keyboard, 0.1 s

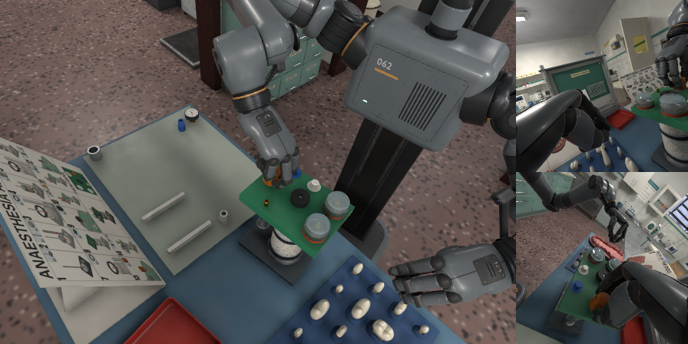R 65 482 400, -1 100 1, 60 1 -80, 24, tips 16 27 124, 25 66 126, 6 68 125, -13 40 65. L 262 487 202, -55 82 15, 77 44 46, 0, tips 15 -38 123, 24 -49 124, 6 -50 124, -13 -51 121. Base. Camera 723, 6 77 63, 100 -7 0

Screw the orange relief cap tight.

R> s1 e10 x16 ring 0 0 -2
